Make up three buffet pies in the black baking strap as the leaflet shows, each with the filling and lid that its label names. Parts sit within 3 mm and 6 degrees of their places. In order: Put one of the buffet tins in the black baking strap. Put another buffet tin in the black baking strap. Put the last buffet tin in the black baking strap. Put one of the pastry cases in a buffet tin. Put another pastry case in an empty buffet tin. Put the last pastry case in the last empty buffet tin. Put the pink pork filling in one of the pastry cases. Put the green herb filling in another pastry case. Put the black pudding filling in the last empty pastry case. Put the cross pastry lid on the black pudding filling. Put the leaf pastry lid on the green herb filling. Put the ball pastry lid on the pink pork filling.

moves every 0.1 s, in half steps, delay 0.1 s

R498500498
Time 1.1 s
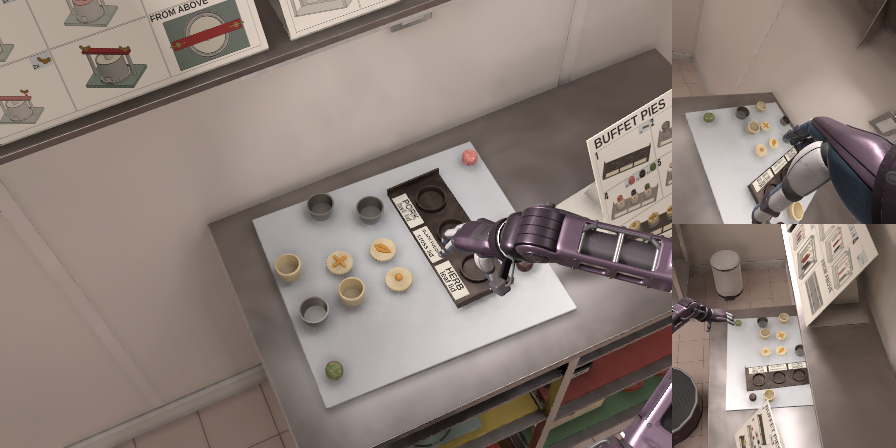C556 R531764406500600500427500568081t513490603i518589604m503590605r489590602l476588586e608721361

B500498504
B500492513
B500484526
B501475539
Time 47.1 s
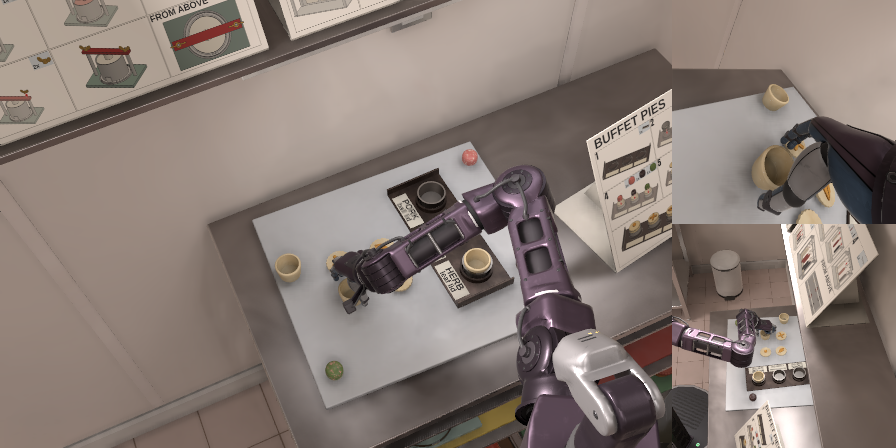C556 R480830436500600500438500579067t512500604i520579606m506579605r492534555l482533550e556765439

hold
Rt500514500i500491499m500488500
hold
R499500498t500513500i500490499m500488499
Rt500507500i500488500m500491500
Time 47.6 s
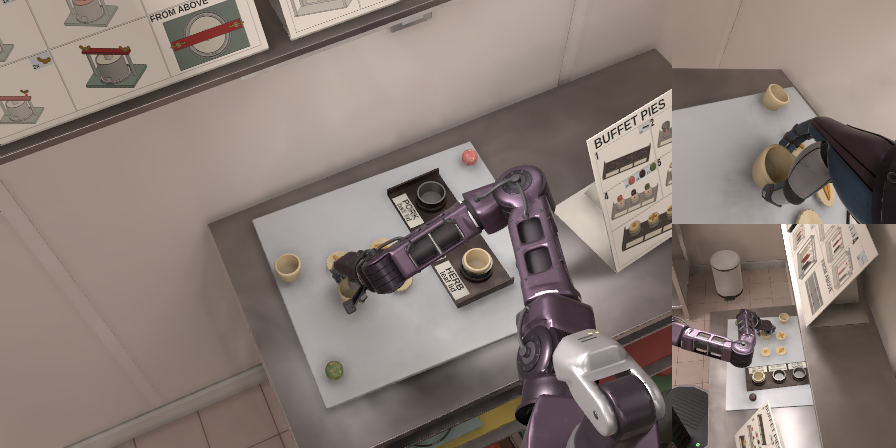C556 R480830436500600500438500579048t512510604i520570605m506570605r492534555l482533550e556765439

Rt500502500i500499500m500499499
R501496498t501504500m500499500r500500498l501500498
R502484499t501505500
R507468504500502500500t501506500i500499500r500500497
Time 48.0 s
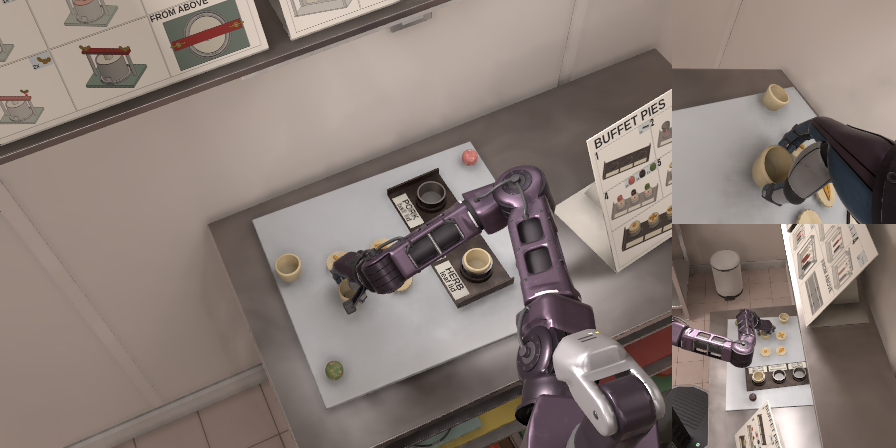C556 R480828436500600500438500579047t513510605i520570605m506570606r492534554l482533549e556765439

R524446516500510500500i500498500m500497499l500500498
R548432529500520500500
R571442542500530500500
R586462553500538500500i500497500r499501499l500501499
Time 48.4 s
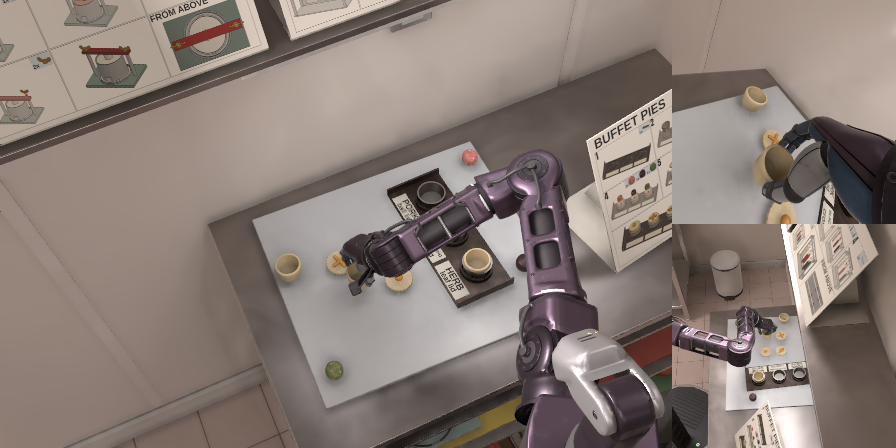C556 R488818442500600500449500586046t513511605i520570605m506569605r492534552l482533547e563752438

R595480558501542498500
R595490560501542498500
R595496560500542500500
R593500560500540500500
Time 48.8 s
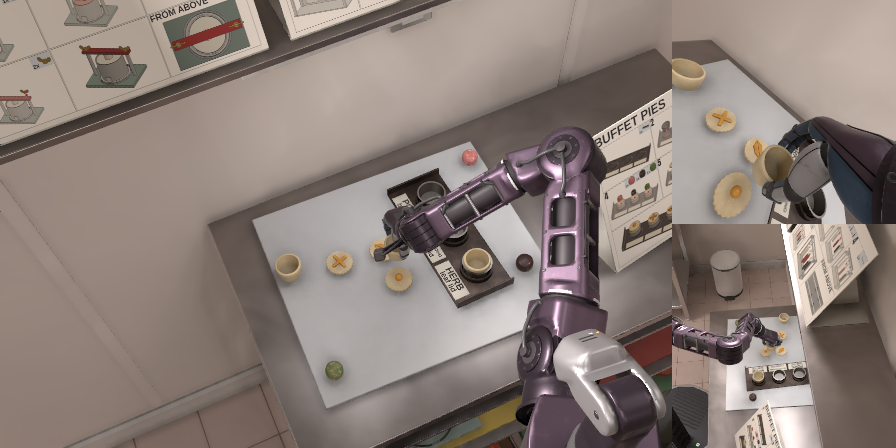C556 R508815455500600500477500597045t513511605i520569605m506569605r491535551l482534546e573736434

R591500557500540500500
R588502556501538498500
R575506548501534498500
R559508539501526498500
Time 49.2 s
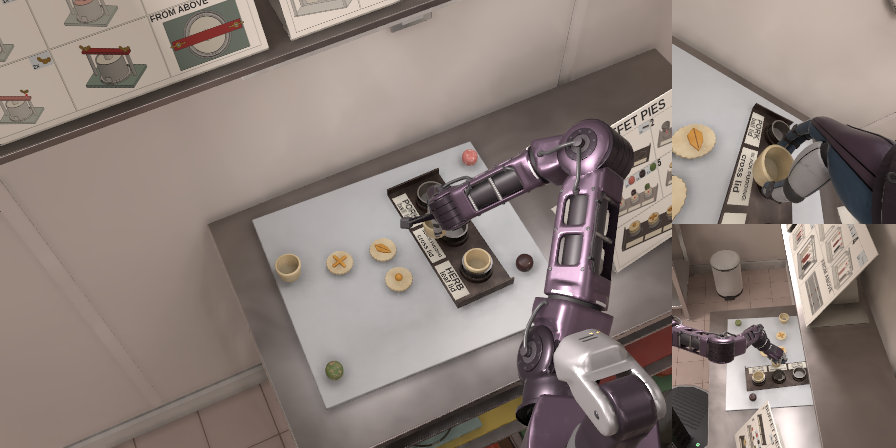C556 R528816467500600500506500600045t513511605i520569605m506569605r491535551l482534546e578730431

R540510527501518498500t499505499
R521510513500510500500
R509508505
hold
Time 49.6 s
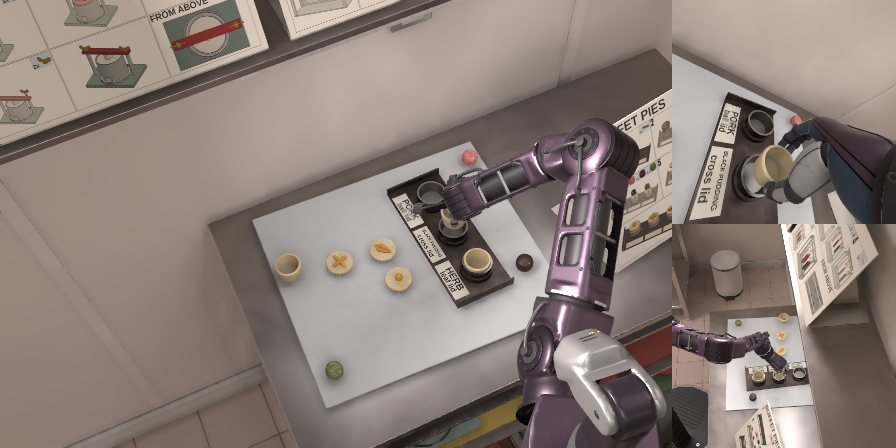C556 R532818470500600500512501599044t512512604i520569605m506569605r491535551l482534546e578729431

R499498498501500498500
hold
hold
R499500498
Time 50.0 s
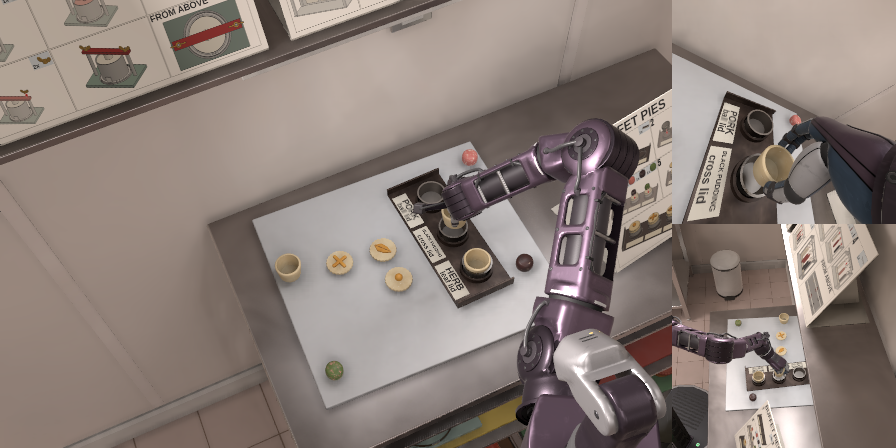C556 R532818470500600500512500599044t512512604i520569605m506569605r491535551l482534546e578729431

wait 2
R497516497
R497532497
R497538497t501503500m500497500
R499536498
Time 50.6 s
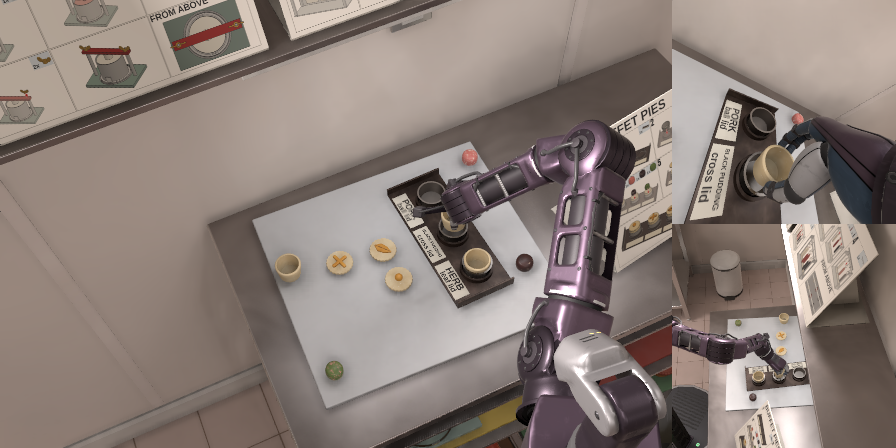C556 R532823470500600500512500599044t512513604i520569605m506569605r491535551l482534546e577733432

R499528496
R499518498
R499508498t500505500i499497500
hold
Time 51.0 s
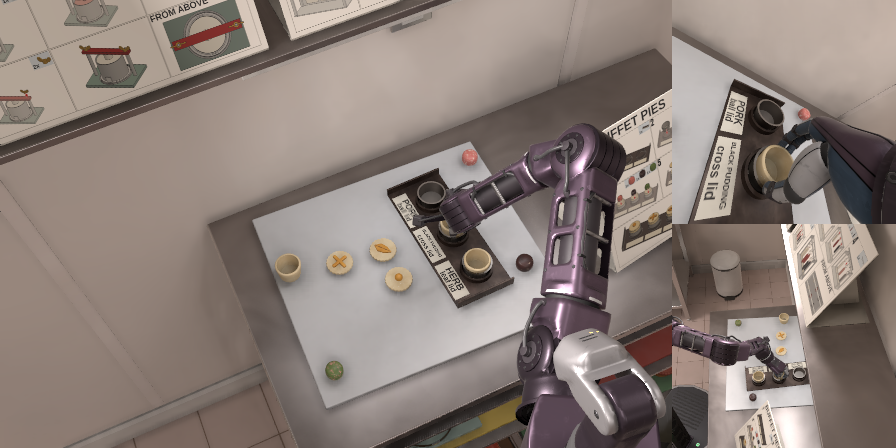C556 R532828470500600500512500599044t513512604i520568605m506568605r491535551l482534546e575736434

R501500498
hold
hold
R499500498t500502500i500499500m500499500
Rt500499500i500501500m500500501
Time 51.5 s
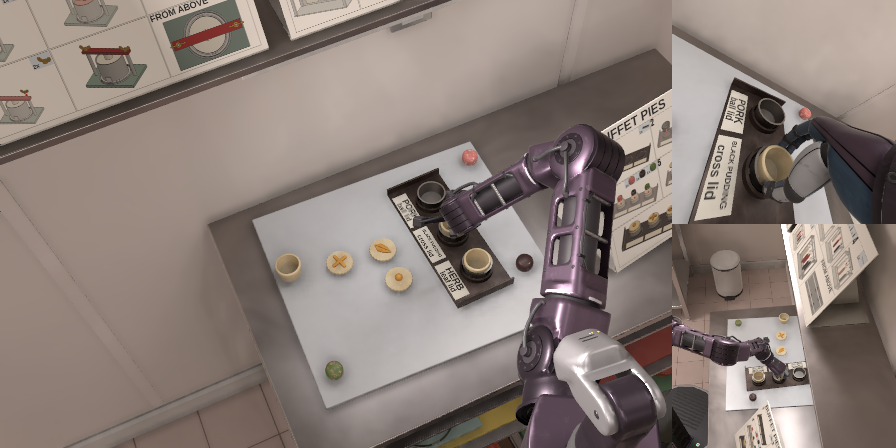C556 R532828470500600500512500599043t512512605i519568605m506568605r491535551l482534546e575736434

Rt500498500i500502500m500502500
Rt500496500i500504500m500504500
Rt500489500i500510500m500511500r500500501l500500501
Rt500489500m500510500r500499502l500499502
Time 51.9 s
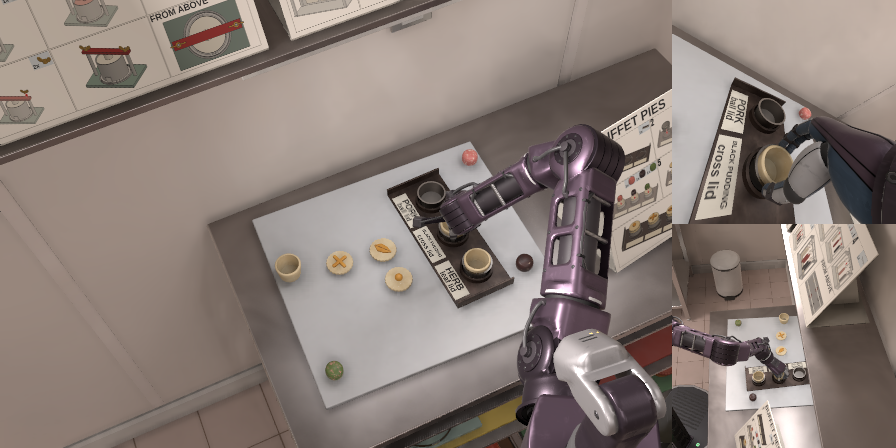C556 R532828470500600500512500599053t512507605i519573605m506573606r491535552l482534547e575736434

R498490499t500492500m500506500r500499503
R492480498500498500500l501499502
R469462491500492500500r500500502
R440454484500482500500
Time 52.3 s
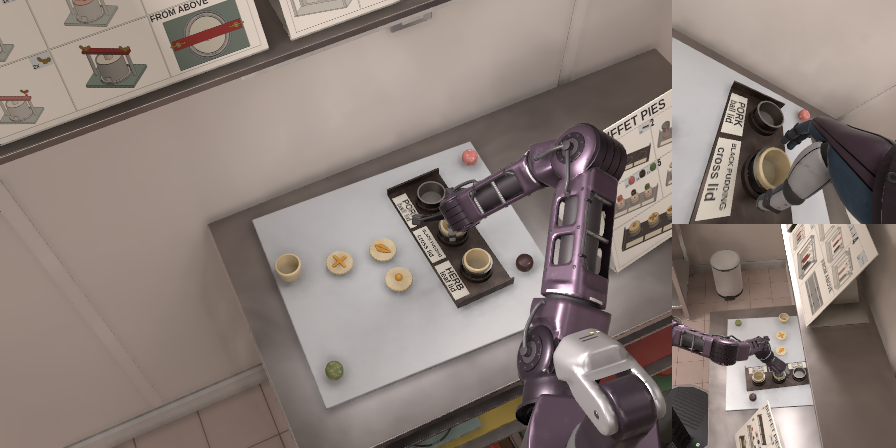C556 R528823469500600500509500600067t512499605i519579605m506579606r491534555l482533549e576734433

R413466478500474500500l500500501
R391484473500468500500
R383496473500466500500
R380500474502466501500
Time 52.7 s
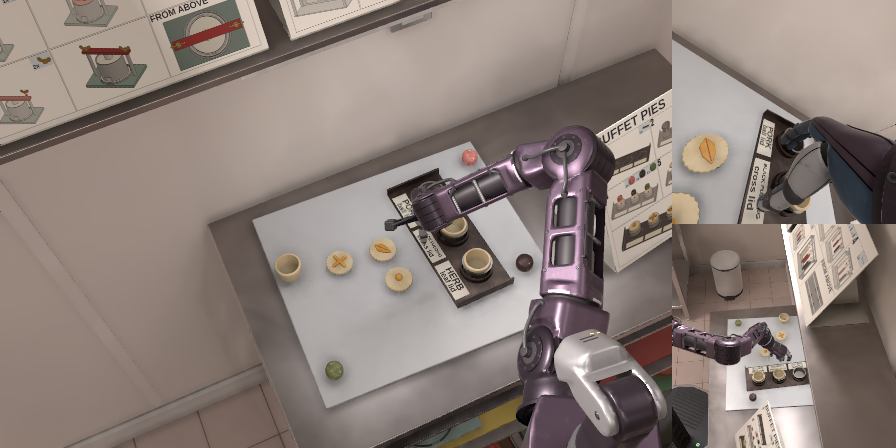C556 R506820464501600500486501599067t512499605i519579605m506579606r491534555l482533550e570741436

R383500473501466502500
R383500471499466502500
R383498471500466500500
R383498473502466501500
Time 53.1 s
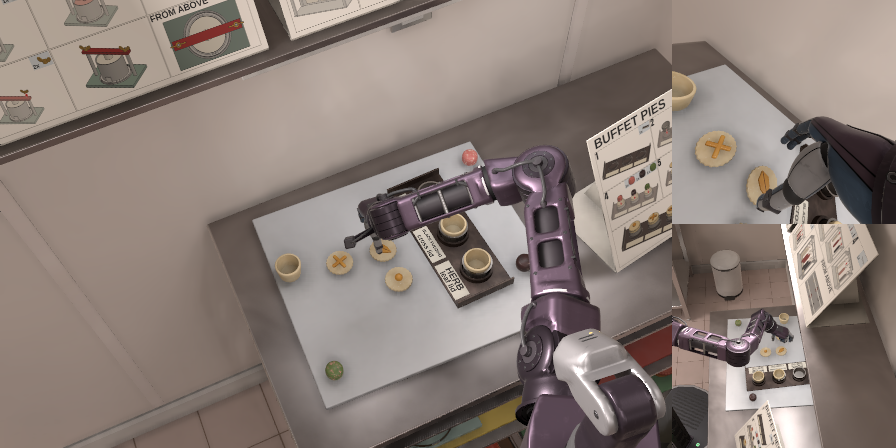C556 R482820459501600499462501593067t512499605i519579605m506579606r491534555l482533550e559758439

R383500473501464502500e425578492
R385500473501464502500
R389500473501466502500
R397506475502470501500
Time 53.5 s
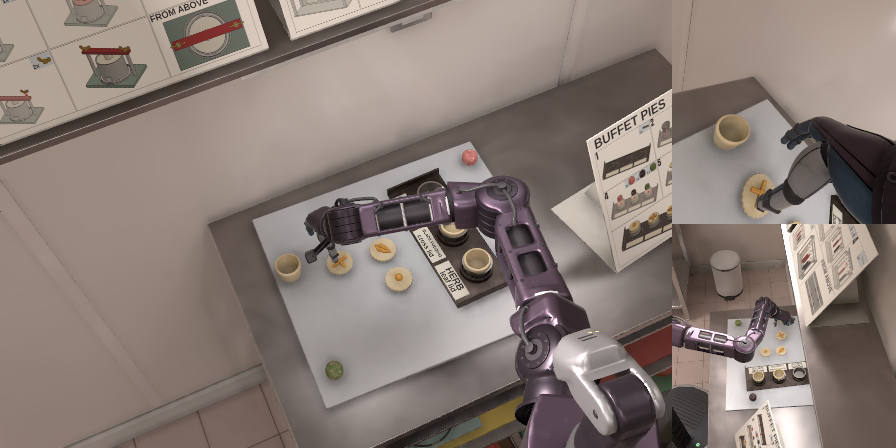C556 R459820454501600499441501581067t512499605i519579605m506579606r491534555l482533550e543773436

R418514479502476501500
R440522484501482502500
R469522493501490502500
R489516497
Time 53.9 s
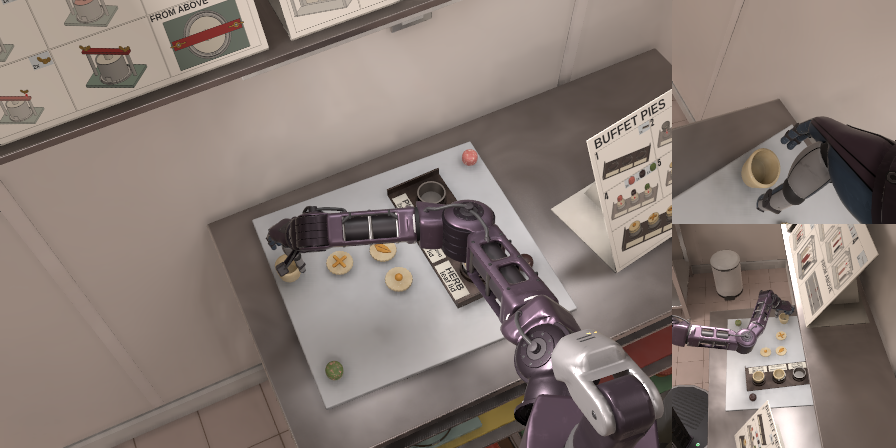C556 R448824452501600500432500574067t512499605i519579605m506579606r491534555l482533550e532779431

hold
hold
hold
R501512498
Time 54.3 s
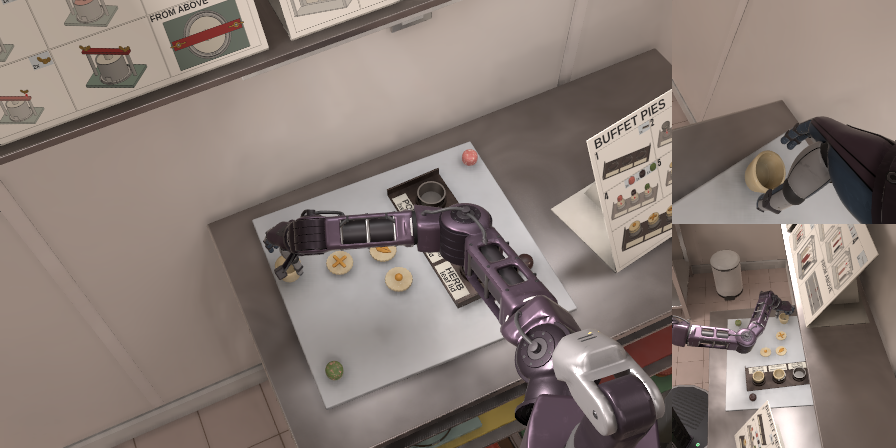C556 R448825452500600500432500574067t512499605i519579605m506579606r491534555l482533550e532780431

R501526498
R501528498
R501520498
R501510498500500500500
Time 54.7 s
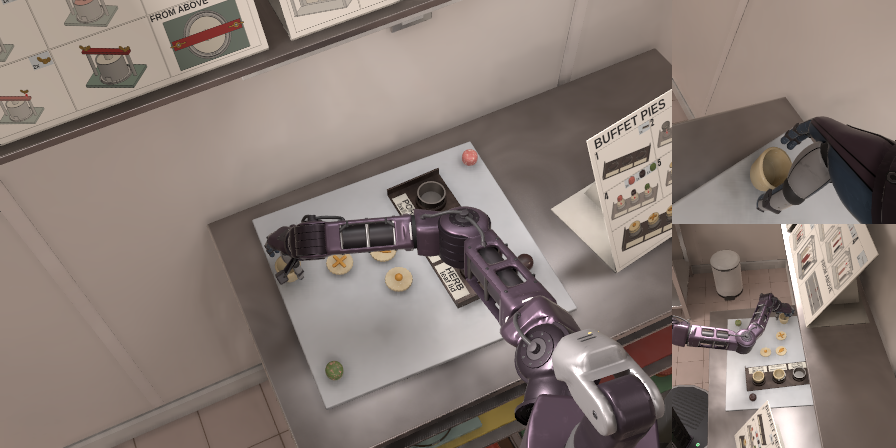C556 R447830452500600500432500574067t512499605i519579605m506579606r491534555l482533550e532782430

hold
hold
hold
Rt500511500i501488500m500488500
R502500499
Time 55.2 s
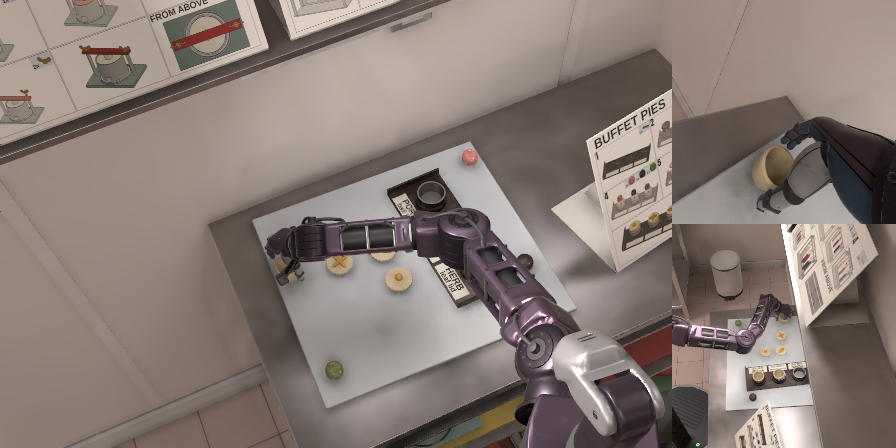C556 R447830452500600500432500574063t512501605i520576605m506576606r491534555l482533550e531782430

Rt500510500i500489500m500488500
Rt500509500i500488500m500488500
Rt500501500i499499500m500499499
Rt501502500r500500498l500501498
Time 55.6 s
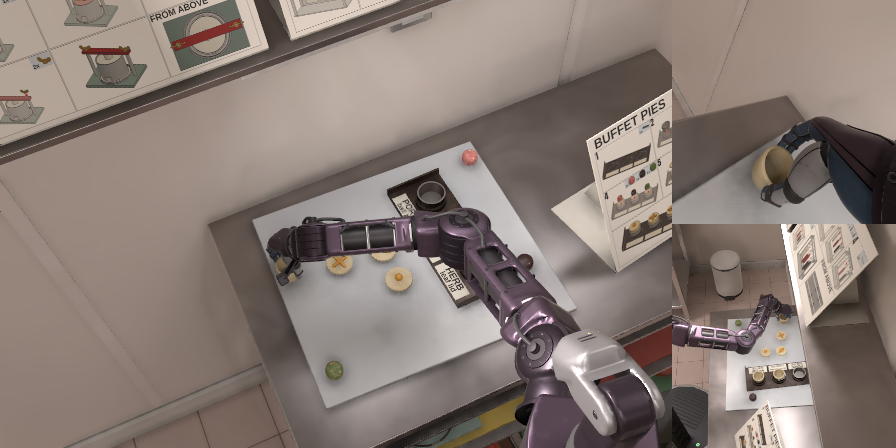C556 R448830452500600500432500574046t512507605i520565606m506566606r491534555l482533550e532782430

R501490498l501500498
R504476499t501505500i500498500m499498500r500500498l501500498
R519450508t500505500r500500498l501500498
R540432519
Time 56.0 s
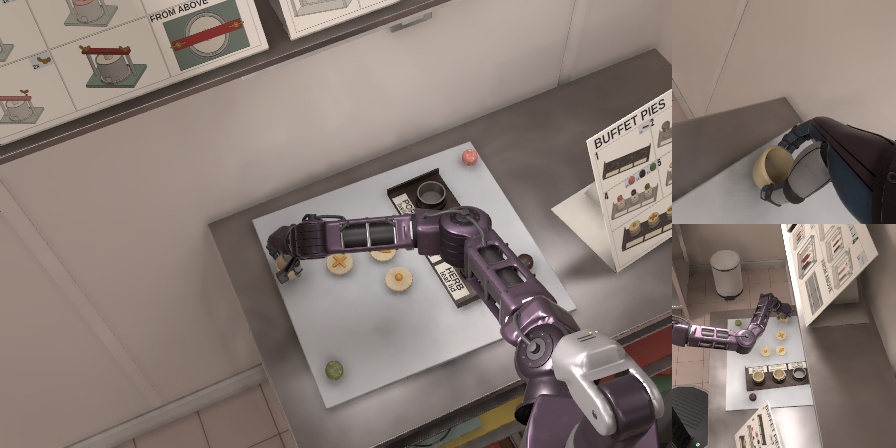C556 R449826452500600500432500574046t513508605i520567606m505567605r491534553l482533548e533780432

R567436533r500501498
R589452546m500497499l500501499
R599472551t499504499
R605486555
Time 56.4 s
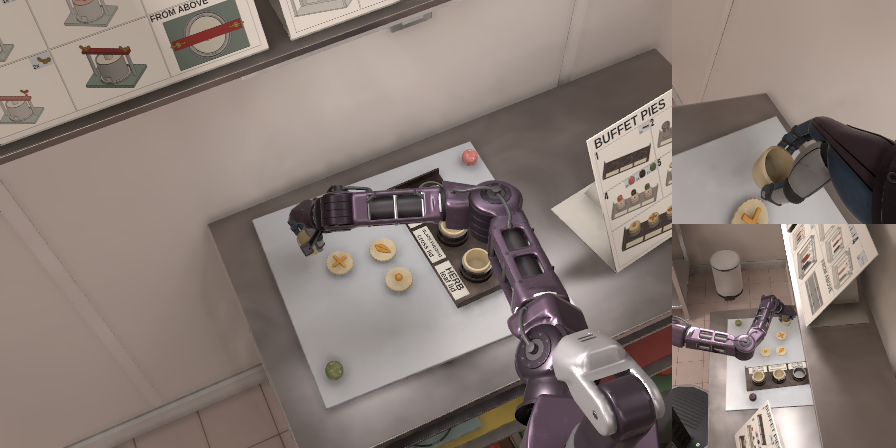C556 R468816463500600500432500574045t512509605i520566606m505566605r491535551l482534546e549768438

R605494555
R605496555
R605498555e563414492
R606498555e554426487
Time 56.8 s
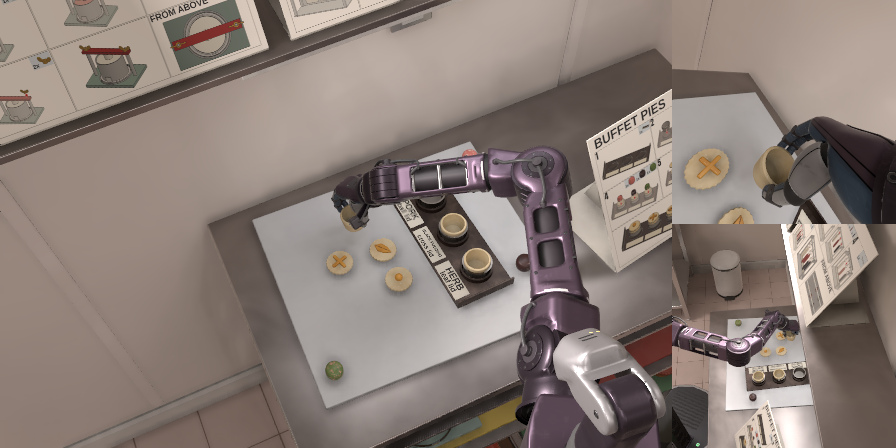C556 R487815473500600500432500574045t512509604i520566606m505566605r491535551l482534546e565749438

R605498555t500505500i500496499m500497500
R605498555
R601500554
R592504549
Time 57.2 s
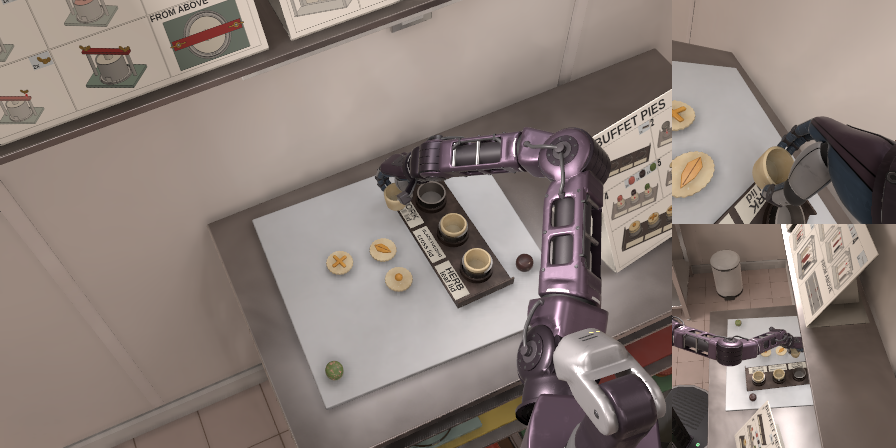C556 R509815485500600500432500574044t512509604i520565605m505565605r491535551l482534546e573738435

R578508540
R558510530
R535510517
R515510507
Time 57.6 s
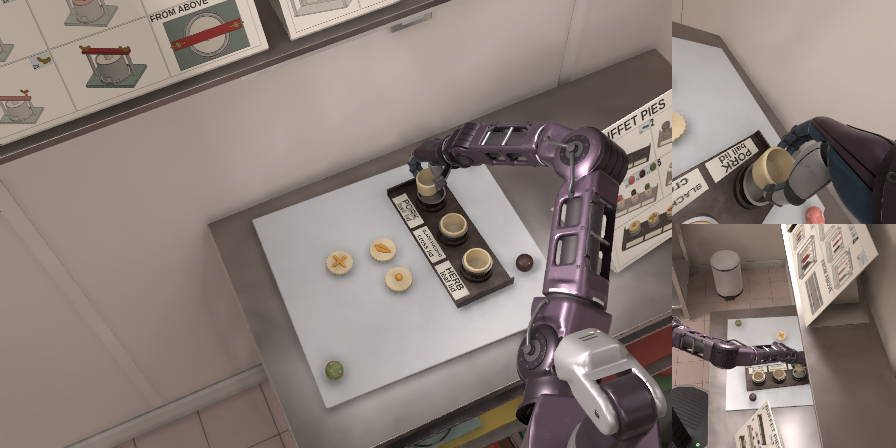C556 R522817492500600500433500574043t512509604i520565605m505565605r491535551l482534546e578738434

R502506499
hold
hold
R499498498
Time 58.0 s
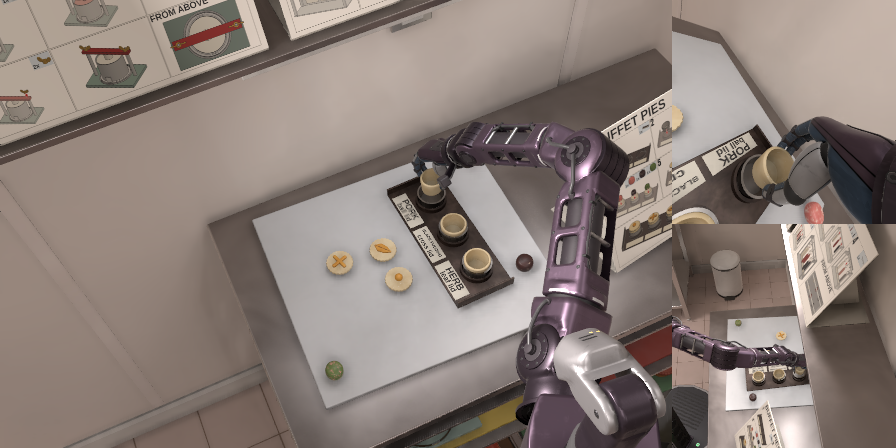C556 R522818492500600500432500574043t512509604i520564605m505565605r491535551l482534546e578739434

hold
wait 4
R497498495
hold
hold
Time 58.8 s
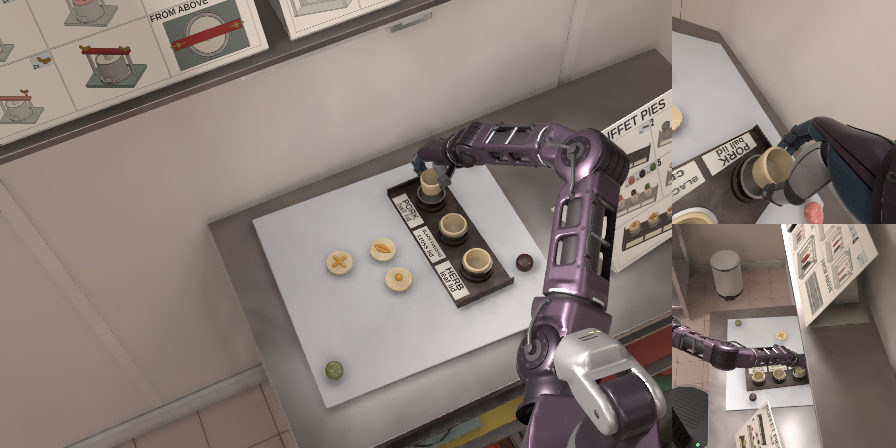C556 R522818492500600500432500574043t512510604i520564605m505565605r491535551l482534546e578739434

hold
R497516497
R497532497
R497540497
